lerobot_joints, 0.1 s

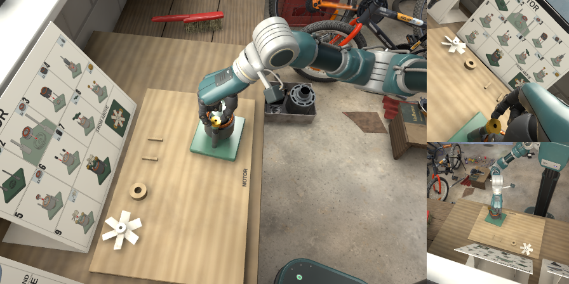R joints 27 42 -24 117 47 -82 12, 515 -154 138, 0 0 -100, 89 46 0, 9, tips 11 30 124, 20 63 126, 6 45 69, -10 41 62, -22 41 57. Torso joints 766. Camera 365 280 721, 19 -53 -83, -93 -37 3
{"j1.pos": 27.4, "j2.pos": 41.8, "j3.pos": -23.6, "j4.pos": 117.2, "j5.pos": 47.3, "j6.pos": -81.6, "j7.pos": 11.7, "grip.pos": 9, "thumb_x.pos": 10.5, "thumb_y.pos": 30.3, "thumb_z.pos": 124.4, "index_x.pos": 19.8, "index_y.pos": 63.4, "index_z.pos": 125.9, "middle_x.pos": 6.5, "middle_y.pos": 44.8, "middle_z.pos": 68.7, "ring_x.pos": -9.8, "ring_y.pos": 41.3, "ring_z.pos": 62.4, "little_x.pos": -21.8, "little_y.pos": 40.6, "little_z.pos": 56.7, "t1.pos": 766.3}

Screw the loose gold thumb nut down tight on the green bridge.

{"j1.pos": 27.4, "j2.pos": 41.8, "j3.pos": -23.6, "j4.pos": 117.3, "j5.pos": 47.3, "j6.pos": -81.7, "j7.pos": 11.8, "grip.pos": 0, "thumb_x.pos": 17.0, "thumb_y.pos": 34.8, "thumb_z.pos": 122.9, "index_x.pos": 15.8, "index_y.pos": 58.9, "index_z.pos": 124.4, "middle_x.pos": 6.4, "middle_y.pos": 44.7, "middle_z.pos": 68.3, "ring_x.pos": -9.8, "ring_y.pos": 41.2, "ring_z.pos": 61.9, "little_x.pos": -21.6, "little_y.pos": 40.6, "little_z.pos": 56.9, "t1.pos": 766.3}
